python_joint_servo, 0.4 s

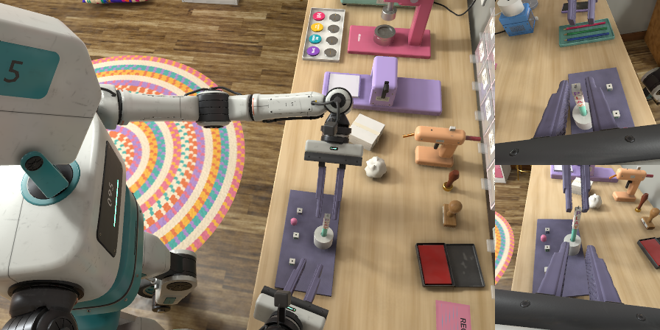R joints 24 39 -19 113 -102 64 -29, 507 -98 175, 40 77 -50, 88 -47 0, 25. L joints 63 11 -31 44 -92 98 -84, 568 37 155, -22 -78 -58, -96 27 -1, 25. Torso joints 333. Base. Camera 426 -428 1111, -3 55 -84, 99 -9 -9
right.servo_j([0.412, 0.677, -0.333, 1.976, -1.789, 1.114, -0.506])
right.gripper.move(0.025)
left.servo_j([1.097, 0.197, -0.550, 0.759, -1.601, 1.711, -1.473])
left.gripper.move(0.025)
torso.move(0.333)
base.move(0.000, 0.000, 0.000)

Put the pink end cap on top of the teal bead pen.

right.servo_j([0.591, 0.605, -0.508, 1.916, -1.888, 1.264, -0.429])
left.servo_j([1.098, 0.303, -0.515, 0.794, -1.557, 1.762, -1.468])
